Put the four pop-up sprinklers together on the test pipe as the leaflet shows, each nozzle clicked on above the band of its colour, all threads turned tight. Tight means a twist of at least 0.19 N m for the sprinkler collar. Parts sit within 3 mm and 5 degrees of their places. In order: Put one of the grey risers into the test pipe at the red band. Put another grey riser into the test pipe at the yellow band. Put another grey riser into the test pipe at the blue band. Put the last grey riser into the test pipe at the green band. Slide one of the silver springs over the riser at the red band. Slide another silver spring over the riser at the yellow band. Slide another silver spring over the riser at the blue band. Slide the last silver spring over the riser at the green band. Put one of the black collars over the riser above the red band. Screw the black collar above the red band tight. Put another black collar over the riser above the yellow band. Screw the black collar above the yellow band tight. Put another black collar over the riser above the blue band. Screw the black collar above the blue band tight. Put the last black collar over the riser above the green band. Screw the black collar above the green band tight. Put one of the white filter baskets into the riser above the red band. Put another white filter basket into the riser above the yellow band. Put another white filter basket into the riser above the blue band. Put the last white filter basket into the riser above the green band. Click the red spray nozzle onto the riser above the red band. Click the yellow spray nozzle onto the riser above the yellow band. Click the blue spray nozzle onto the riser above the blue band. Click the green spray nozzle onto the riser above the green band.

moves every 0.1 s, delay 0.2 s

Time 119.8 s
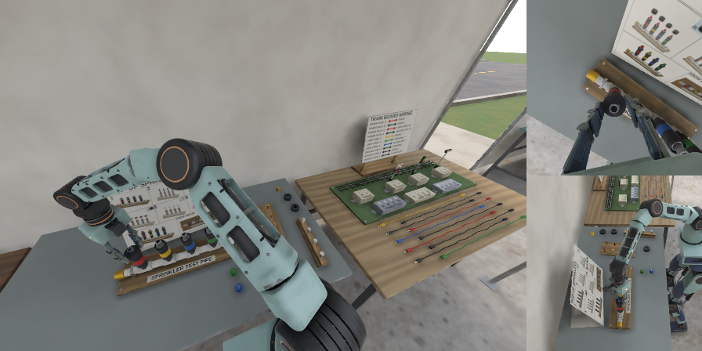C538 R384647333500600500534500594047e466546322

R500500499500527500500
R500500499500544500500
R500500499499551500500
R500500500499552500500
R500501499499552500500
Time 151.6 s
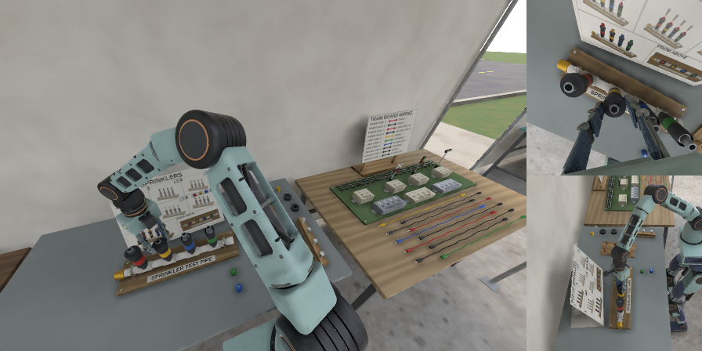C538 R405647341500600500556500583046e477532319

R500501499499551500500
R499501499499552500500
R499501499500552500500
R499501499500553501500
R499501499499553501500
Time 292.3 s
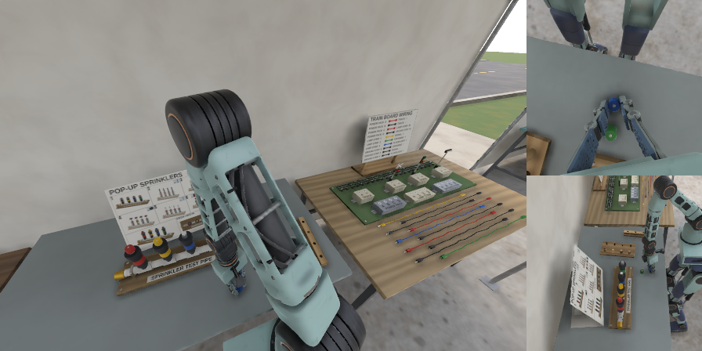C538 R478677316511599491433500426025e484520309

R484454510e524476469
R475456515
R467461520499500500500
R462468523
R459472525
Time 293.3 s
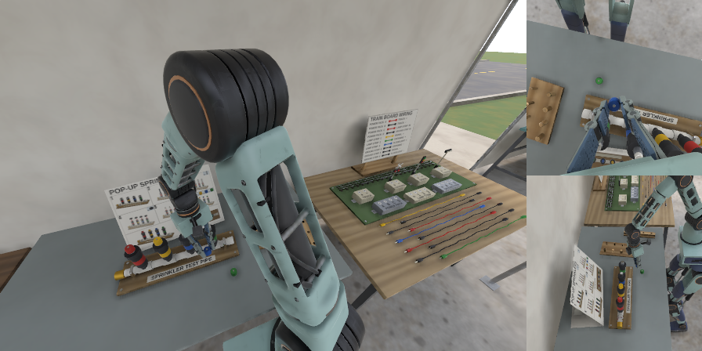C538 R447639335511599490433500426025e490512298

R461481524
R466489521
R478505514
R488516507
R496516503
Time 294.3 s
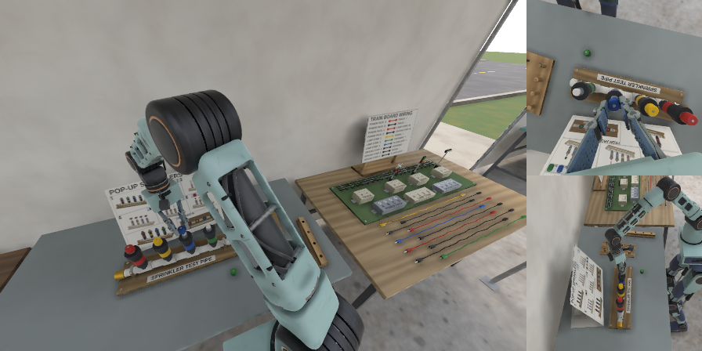C538 R426634349511599491433500426025e479522306

hold
R501503500
R501506500
R501509500
R501510500
R501511500
R500510499
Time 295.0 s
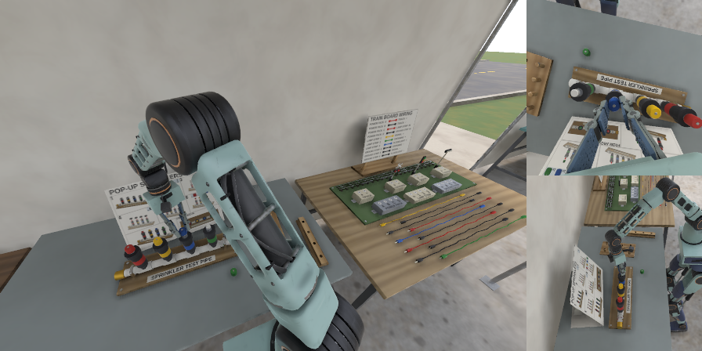C538 R426638349511599491433500426025e478523307

R500511499
R501513499
hold
hold
R500503500
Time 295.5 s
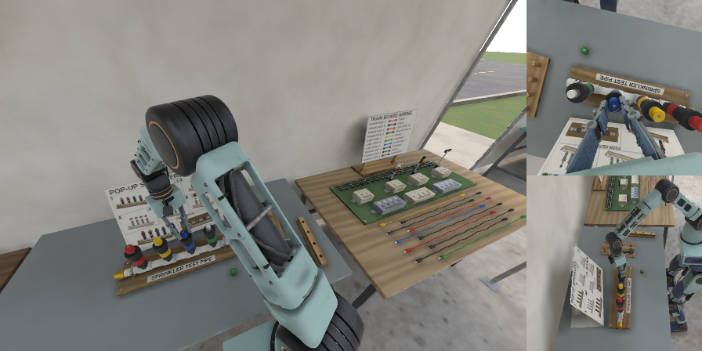C538 R426641349510599491433500426025e477524308

R500499500
R500497500
R500496499
hold
hold
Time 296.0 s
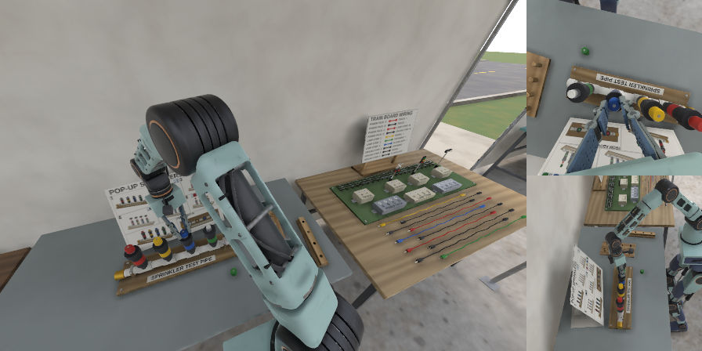C538 R426640349511599491433500426025e477524308

R500501500
R500503500500500500522
R500503500
R500502500
hold
hold
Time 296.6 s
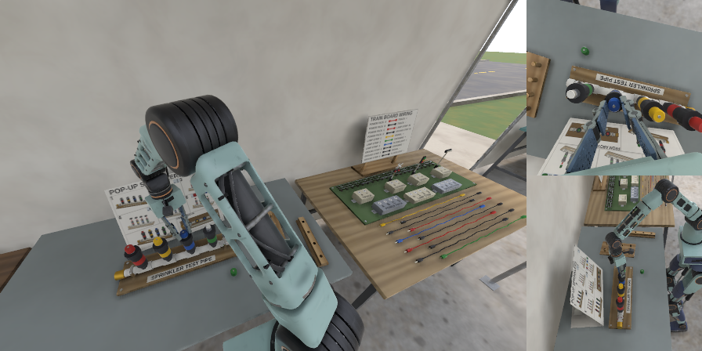C538 R426641348511599491433500426039e477524308

hold
R500499500
R500493500
R501485500
R504473498
R509467496500500501500
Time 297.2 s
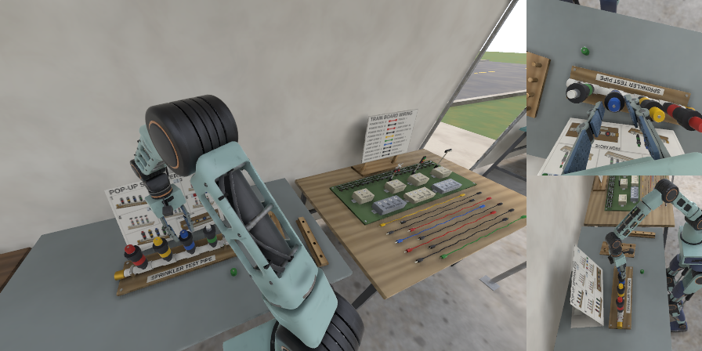C538 R426639349511599491433500426047e478523307

R522480491501502502500
R535498486502503502500
R542512483502504502500
R543519483502504502500
R544522483502504502500
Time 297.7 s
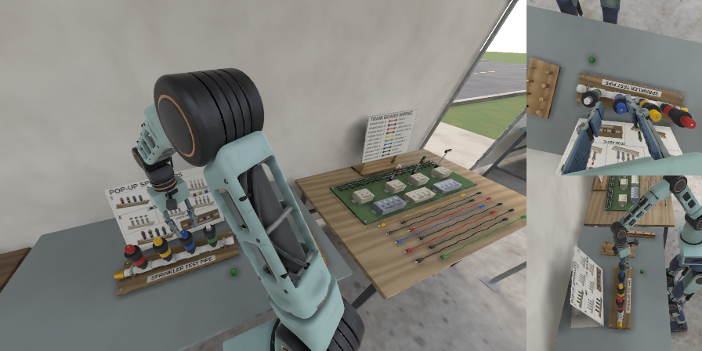C538 R438630344507600493431500428047e491512298

R543523483503504502500
R541526484503504502500
R538531485502504502500
R531538487502503501500
R525544490502502500500
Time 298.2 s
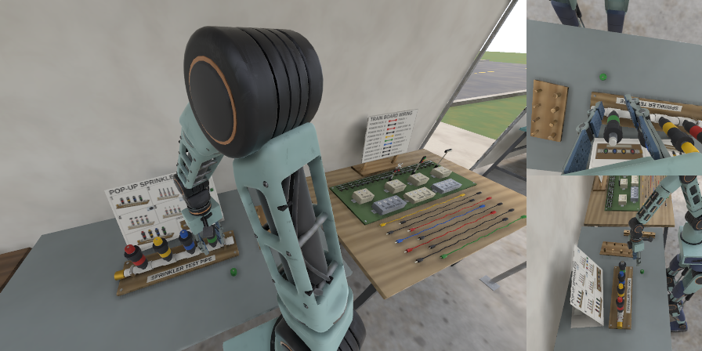C538 R461644334502600498425500433047e500507293

R517545494501502500500
R510542497
R505533498
R501522499
R500513500
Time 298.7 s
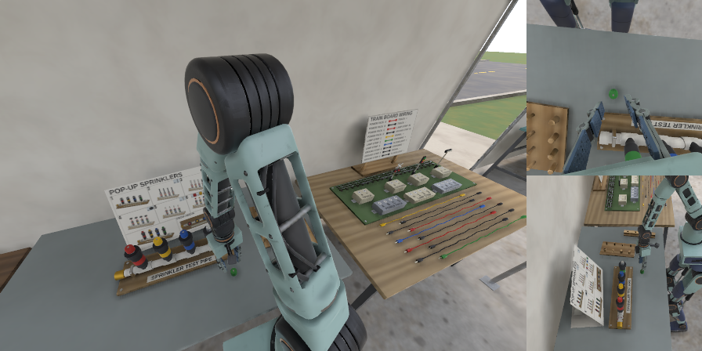C538 R471667330500600499423500436047e491515306

R500507500
hold
R500500500
hold
hold
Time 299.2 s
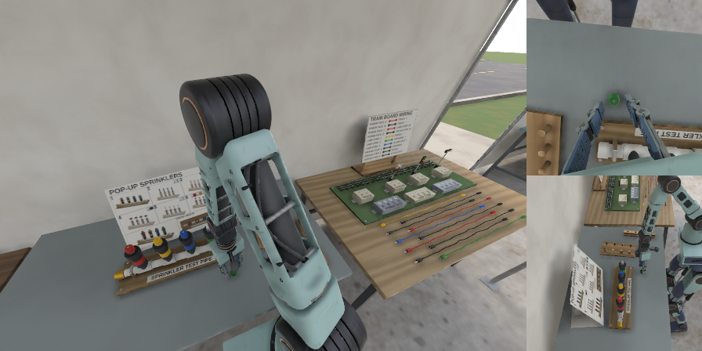C538 R471672330500600500423500436047e489518309

hold
R500504500
R500509500
R501515500
R501517500
R500514500
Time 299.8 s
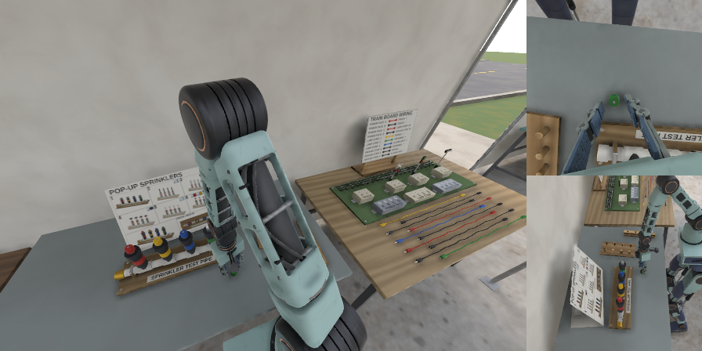C538 R472676330501600500423500436047e486521312

R500509500
R500504500
hold
hold
R500500500500500500468
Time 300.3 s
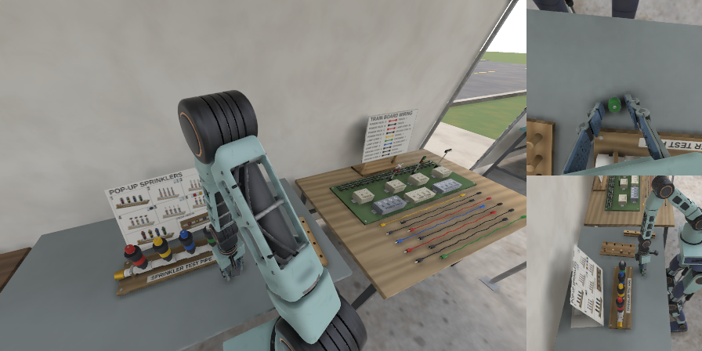C538 R472680330500600500423500436047e484524315

hold
hold
hold
hold
hold
hold
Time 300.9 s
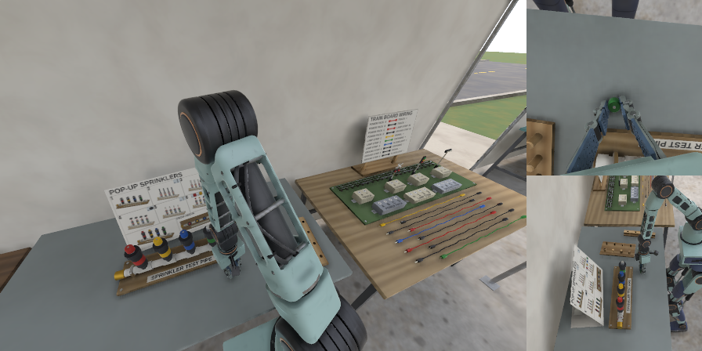C538 R472680330500600500423500436025e484524315

hold
R500493500
R500484500
R499471501
R498460502
R495454505500500500500
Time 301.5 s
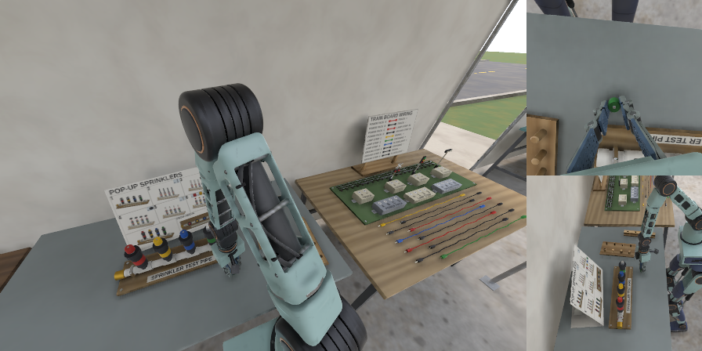C538 R471673330500600500423500436024e488519309

R491452509
R486453515
R482456519
R477460523
R474463527
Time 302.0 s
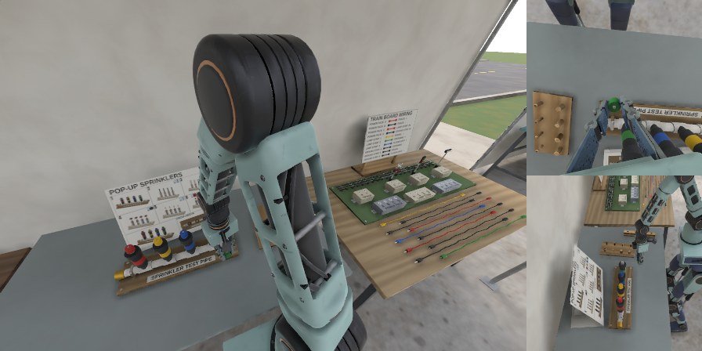C538 R466648337500600500423500436024e500508295

R472466530
R472470530
R474478527
R478490522500500501500
R485505515
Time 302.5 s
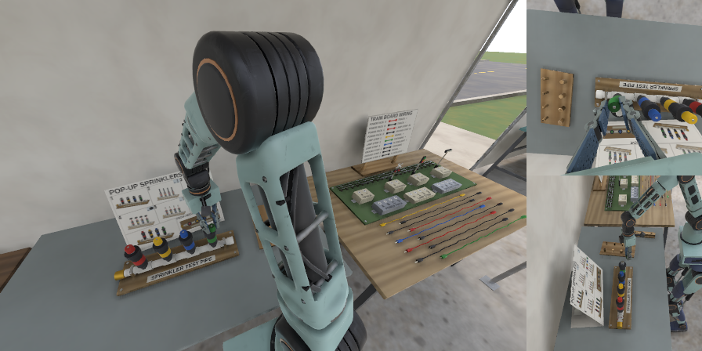C538 R453631350501600500423501436024e499508295

R494515507
R498513502
R499507501
R500503500
hold
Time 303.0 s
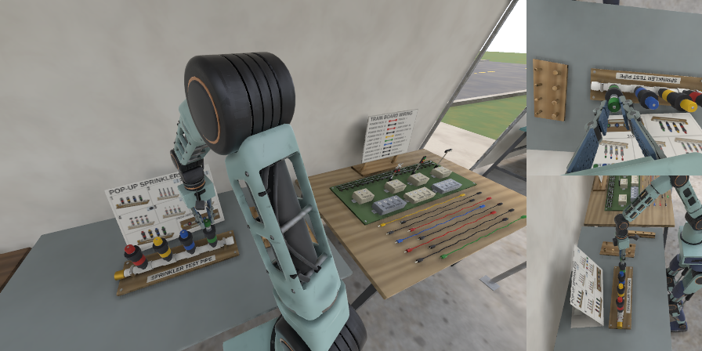C538 R447635356500600500423500436024e494512302

hold
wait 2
R500504500
R501508499
R501510499
R501510500
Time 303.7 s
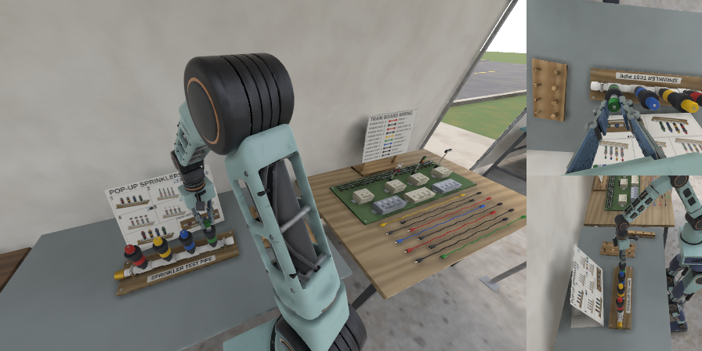C538 R448636356500600500423500436024e494513302

R500510500e493503502
R500509500
R501510499
R501512500
hold
